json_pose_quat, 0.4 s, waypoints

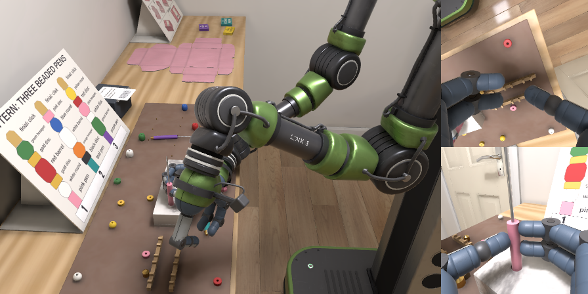R 579 200 89, 80 60 1, 60 -80 1, 7, tips 0 -12 129, 12 12 130, -12 12 130. L 488 373 135, 0 0 -100, 50 87 0, 20, tips 0 19 129, 12 -18 130, -12 -18 130. Base. Camera 423 858 666, 5 -82 -57, -100 -6 0
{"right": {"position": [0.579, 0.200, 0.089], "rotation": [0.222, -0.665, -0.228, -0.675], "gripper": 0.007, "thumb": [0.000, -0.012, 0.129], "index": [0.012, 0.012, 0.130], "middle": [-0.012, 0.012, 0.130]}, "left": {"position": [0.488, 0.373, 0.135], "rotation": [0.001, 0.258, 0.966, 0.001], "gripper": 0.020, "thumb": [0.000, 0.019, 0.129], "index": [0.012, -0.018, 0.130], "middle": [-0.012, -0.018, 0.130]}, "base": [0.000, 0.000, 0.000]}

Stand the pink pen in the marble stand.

{"right": {"position": [0.579, 0.200, 0.080], "rotation": [0.222, -0.666, -0.228, -0.675], "gripper": 0.000, "thumb": [0.000, -0.008, 0.127], "index": [0.012, 0.008, 0.128], "middle": [-0.012, 0.008, 0.128]}, "left": {"rotation": [0.001, 0.257, 0.966, 0.001]}}
